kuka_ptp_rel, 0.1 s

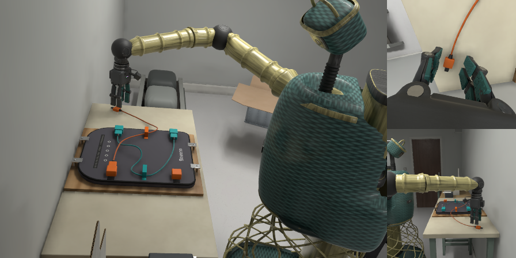R joints 107 33 74 86 105 85 -123, 843 -130 57, 0 1 -100, 12 99 1, 50. Torso joints 473. Camera 196 1228 781, 19 -85 -49, -95 -28 12

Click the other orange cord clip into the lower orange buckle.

; hold
